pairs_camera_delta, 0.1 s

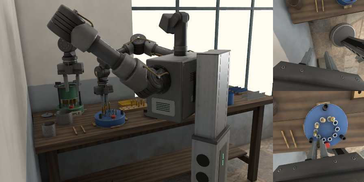R -198 83 1496, 4 97 25, 86 -16 49, 10. L -299 -10 1129, 3 97 25, 100 -4 1, 41. Base. Camera 582, -3 -97 -25

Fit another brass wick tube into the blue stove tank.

R: position x=+0 y=+5 z=+3 rotation rx=+0.5 ry=-0.2 rz=+0.4 grip=-10 | L: position x=+0 y=+0 z=+0 | base forward=+0 left=+0 turn_left=+0.0
